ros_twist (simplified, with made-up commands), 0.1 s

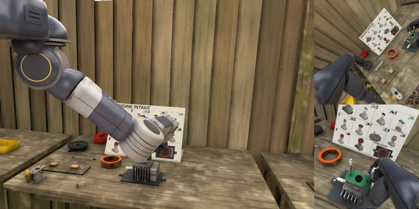R 548 -378 106, -1 41 -91, 100 -1 -1, 27, tips 16 18 107, 16 76 108, 6 44 68, -10 41 60, -21 40 54. L 424 44 431, 1 0 -100, -94 35 -1, 89, tips 15 5 124, 23 -100 125, 6 -100 125, -10 -41 66, -21 -39 59. Base. Camera -464 -588 533, 97 17 -18, 18 -98 3

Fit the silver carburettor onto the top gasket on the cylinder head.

right_twist: {linear: {x: 0.004, y: 0.001, z: 0.024}, angular: {x: 0.00, y: 0.00, z: 0.00}}
right_gripper: {position: 0.029}
right_thumb: {thumb_x: 0.000, thumb_y: 0.000, thumb_z: 0.000}
right_index: {index_x: 0.000, index_y: 0.000, index_z: 0.000}
right_middle: {middle_x: 0.000, middle_y: -0.004, middle_z: 0.015}
right_ring: {ring_x: 0.001, ring_y: 0.007, ring_z: 0.018}
right_little: {little_x: -0.003, little_y: -0.001, little_z: 0.014}
left_twist: {linear: {x: -0.002, y: 0.028, z: -0.185}, angular: {x: -0.02, y: -0.01, z: -0.70}}
left_gripper: {position: 0.089}
left_thumb: {thumb_x: 0.000, thumb_y: 0.000, thumb_z: 0.000}
left_index: {index_x: 0.000, index_y: 0.000, index_z: 0.000}
left_middle: {middle_x: 0.000, middle_y: 0.000, middle_z: 0.000}
left_ring: {ring_x: 0.000, ring_y: 0.000, ring_z: 0.000}
left_little: {little_x: 0.000, little_y: 0.000, little_z: 0.000}
cmd_vel: {linear: {x: 0.000, y: 0.000}, angular: {z: 0.00}}
